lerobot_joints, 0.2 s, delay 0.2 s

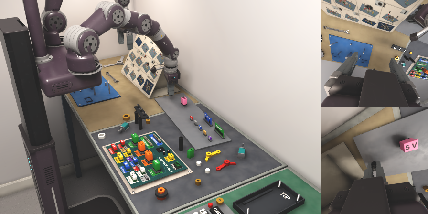R joints -16 64 37 38 7 37 28, 542 -30 51, 3 9 -100, -29 -95 -9, 13. L joints -7 16 16 116 0 32 7, 388 148 288, 0 0 -100, 0 -100 0, 94. Torso joints 914. Base. Camera -301 -1407 846, 43 76 -48, 86 -51 -3
{"right_j1.pos": -16.4, "right_j2.pos": 64.2, "right_j3.pos": 37.3, "right_j4.pos": 38.4, "right_j5.pos": 6.9, "right_j6.pos": 37.0, "right_j7.pos": 28.0, "right_grip.pos": 14, "left_j1.pos": -7.3, "left_j2.pos": 15.7, "left_j3.pos": 16.1, "left_j4.pos": 116.5, "left_j5.pos": 0.0, "left_j6.pos": 31.7, "left_j7.pos": 7.3, "left_grip.pos": 100, "t1.pos": 914.5, "forward.pos": 0.0, "left.pos": 0.0, "turn_left.pos": 0.0}

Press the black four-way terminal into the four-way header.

{"right_j1.pos": -7.3, "right_j2.pos": 40.5, "right_j3.pos": 51.5, "right_j4.pos": 56.7, "right_j5.pos": 3.6, "right_j6.pos": 31.1, "right_j7.pos": 0.8, "right_grip.pos": 0, "left_j1.pos": -7.2, "left_j2.pos": 15.8, "left_j3.pos": 16.1, "left_j4.pos": 116.4, "left_j5.pos": 0.0, "left_j6.pos": 31.7, "left_j7.pos": 7.3, "left_grip.pos": 100, "t1.pos": 914.4, "forward.pos": 0.1, "left.pos": 0.0, "turn_left.pos": 0.0}
